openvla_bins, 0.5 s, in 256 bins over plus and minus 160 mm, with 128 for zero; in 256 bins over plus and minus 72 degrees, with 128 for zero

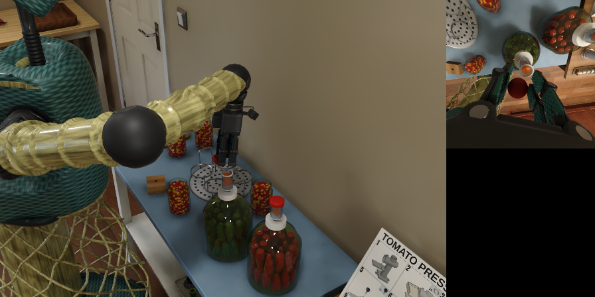R 8 21 1409, -10 89 44, 13 45 -88, 39. Camera 1911, -2 -83 -56

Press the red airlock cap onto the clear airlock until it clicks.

134 130 120 141 145 92 67
